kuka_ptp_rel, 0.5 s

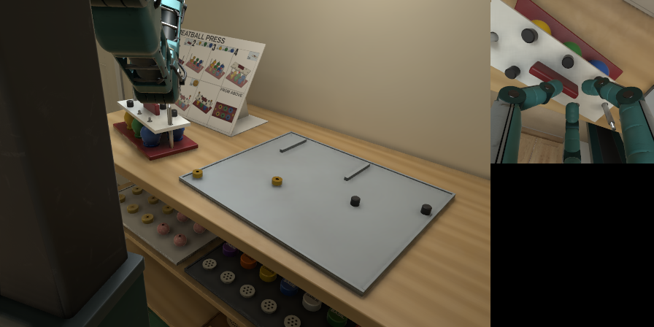R joints -22 45 83 25 -93 150, 574 252 161, 1 2 -100, -48 -88 -2, 28, tips 0 -23 152, 20 11 152, -19 11 153. Torso joints 701. Base. Camera -317 -308 468, 84 28 -47, 33 -94 3

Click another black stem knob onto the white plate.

PTP_REL {A1 11.57, A2 -7.85, A3 16.31, A4 -0.29, A5 -7.44, A6 4.84}
GRIP(28.6)
